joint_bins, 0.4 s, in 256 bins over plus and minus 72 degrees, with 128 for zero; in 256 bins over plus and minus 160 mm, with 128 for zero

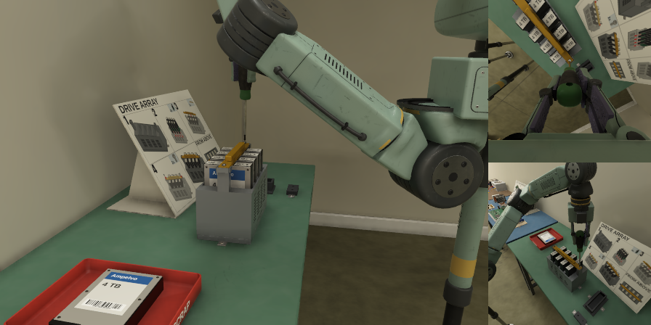R joints -18 124 65 84 56 111 -131, 594 -264 336, 1 -6 -100, 76 -64 4, 31. Torso joints 607. Base. Camera 406 682 385, 19 -95 -27, -98 -20 1

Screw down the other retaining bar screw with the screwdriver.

130 122 125 130 133 131 122 2 129 128 128 128
